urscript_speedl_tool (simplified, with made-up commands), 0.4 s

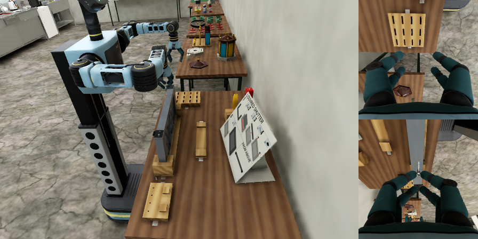R -118 563 1120, 2 95 30, -100 0 9, 6, tips 19 -10 131, 19 12 131, -19 11 131, -19 -9 131. L -66 564 1503, 1 100 1, -100 1 8, 57, tips 18 36 131, 19 -37 131, -19 -36 131, -19 36 131. Base. Camera 892, -4 59 81, 100 8 0

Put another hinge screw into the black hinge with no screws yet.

right: speedl(in_tool([-0.212, -0.006, 0.076, 0.00, 0.00, 0.00]), a=5)
right: rq_move(248)
right: set_thumb([0.000, 0.000, 0.000])
right: set_index([0.000, 0.000, 0.000])
right: set_middle([0.000, 0.000, 0.000])
right: set_ring([0.000, 0.000, 0.000])
left: speedl(in_tool([0.000, 0.000, 0.000, 0.00, 0.00, 0.00]), a=5)
left: rq_move(125)
left: set_thumb([0.000, 0.000, 0.000])
left: set_index([0.000, 0.000, 0.000])
left: set_middle([0.000, 0.000, 0.000])
left: set_ring([0.000, 0.000, 0.000])
set_base([0.000, 0.000, 0.000])
